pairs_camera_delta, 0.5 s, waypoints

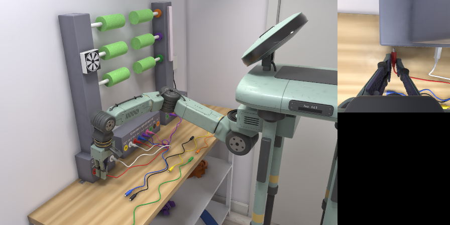R -265 241 1205, -12 85 51, 47 -41 78, 11. Base. Camera 753, -3 -92 -40

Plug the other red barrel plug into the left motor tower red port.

position x=-10 y=-2 z=+5 grip=-11 | base forward=+0 left=+0 turn_left=+0.0
